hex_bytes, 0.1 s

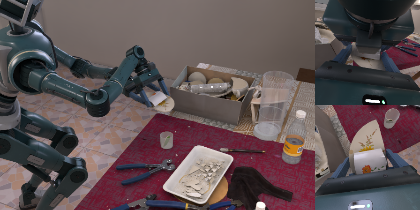R -3 811 1377, 45 80 -41, -66 -1 -75, 104. L -38 805 1403, 74 12 -66, -67 11 -73, 87. Camera 912, 0 52 85, 100 0 0

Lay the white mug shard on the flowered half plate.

80080080080080080032082280E768800800800361
